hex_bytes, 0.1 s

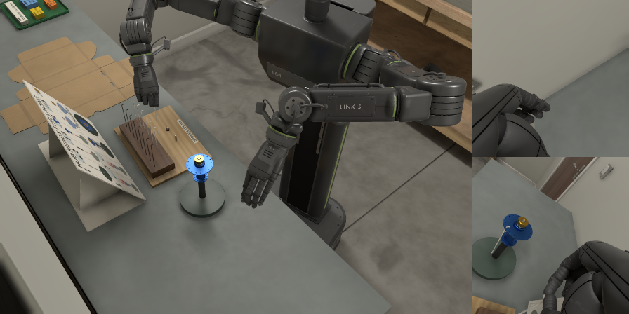R -224 884 953, 0 100 0, 26 0 -97, 0, tips 12 33 90, 16 42 92, 6 37 57, -9 35 50, -18 34 46. L 55 808 612, 0 100 0, 59 0 80, 81, tips 13 10 103, 18 -89 104, 3 -90 105, -11 -90 102, -24 -88 86. Base. Camera 1155, 0 76 65, 100 0 0

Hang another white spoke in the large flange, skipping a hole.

85086E7BC8027FE8EBFFF800800800800800800800800800800800800800800800800800800800800800000800800800800800800800800800800800800800800800800800800
